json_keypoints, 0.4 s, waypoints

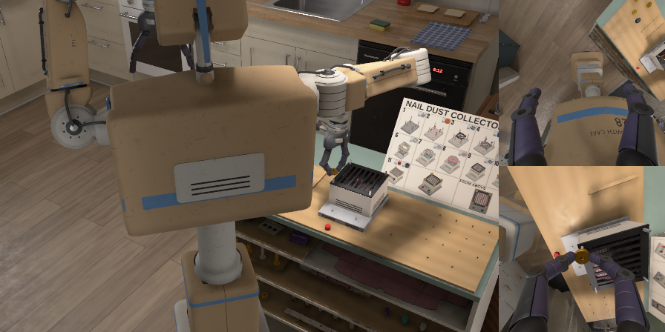R 261 -415 158, 0 0 -100, 41 -91 0, 18, tips 0 -17 145, 0 18 146. L 275 72 559, 0 0 -100, 0 -100 0, 126, tips 0 75 146, 0 -74 147. Base. Camera -1074 140 1148, 81 -17 -56, -22 -97 -2
{"right": {"points": [261.4, -414.3, 277.6, 253.4, -397.3, 157.6, 269.0, -432.1, 157.7], "thumb": [0.0, -17.1, 145.5], "index": [0.0, 17.7, 146.2]}, "left": {"points": [275.1, 71.5, 678.6, 274.8, -1.2, 558.4, 274.8, 144.9, 558.8], "thumb": [0.0, 74.6, 146.0], "index": [0.0, -74.0, 146.6]}, "base": [0.0, 0.0, 0.000]}

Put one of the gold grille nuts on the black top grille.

{"right": {"points": [261.8, -414.0, 255.4, 256.2, -403.7, 135.4, 265.6, -424.9, 135.4], "thumb": [0.0, -8.7, 142.5], "index": [0.0, 5.5, 142.1]}, "left": {"points": [275.3, 71.1, 678.6, 275.0, -1.7, 558.5, 275.0, 144.4, 558.8]}, "base": [0.5, 0.2, 0.000]}
